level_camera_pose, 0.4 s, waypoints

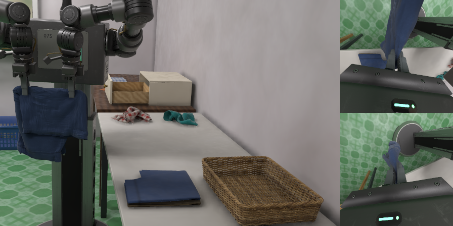R -526 314 1450, -1 99 17, -4 -17 99, 7. L -353 313 1456, -1 99 17, -4 -17 98, 8. Base. Camera 666, 1 24 97, 100 -6 0
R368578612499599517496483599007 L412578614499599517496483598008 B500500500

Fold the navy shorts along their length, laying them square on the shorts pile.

R368579612499599517497483598004 L412578613499599517496483598005 B552500501
